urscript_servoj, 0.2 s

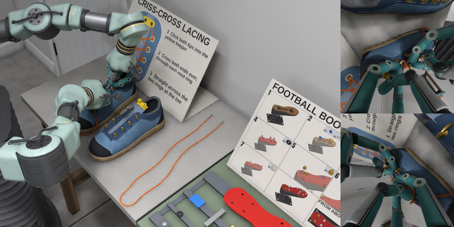R joints 106 37 -113 120 -145 30 78, 537 7 121, 49 71 -52, -59 -17 -79, 9, tips 0 24 113, 6 1 144, -6 2 144. L joints 106 -10 -124 27 -99 137 -152, 570 33 116, -30 13 -94, -66 -74 11, 9, tips 0 -28 100, 5 0 143, -5 0 144. Torso joints 203. Base. Camera 423 -1027 1000, 22 68 -70, 95 -31 0
servoj([1.8583, 0.6473, -1.9651, 2.0911, -2.5354, 0.5219, 1.3674]) # right
rq_move(240) # right
set_thumb([0.000, 0.024, 0.113]) # right
set_index([0.006, 0.001, 0.144]) # right
set_middle([-0.006, 0.002, 0.144]) # right
servoj([1.8494, -0.1710, -2.1668, 0.4775, -1.7297, 2.3869, -2.6588]) # left
rq_move(238) # left
set_thumb([0.000, -0.028, 0.100]) # left
set_index([0.005, 0.000, 0.143]) # left
set_middle([-0.005, 0.000, 0.144]) # left
set_torso([0.203])
set_base([0.000, 0.000, 0.0000])

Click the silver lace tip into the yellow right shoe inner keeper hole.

servoj([1.8652, 0.6543, -1.9666, 2.1005, -2.5296, 0.5236, 1.3645]) # right
rq_move(255) # right
set_thumb([0.000, 0.024, 0.111]) # right
set_index([0.001, 0.000, 0.142]) # right
set_middle([-0.002, 0.001, 0.142]) # right
rq_move(255) # left
set_index([-0.001, 0.003, 0.139]) # left
set_middle([0.001, 0.000, 0.141]) # left
set_base([0.000, 0.000, 0.0003])
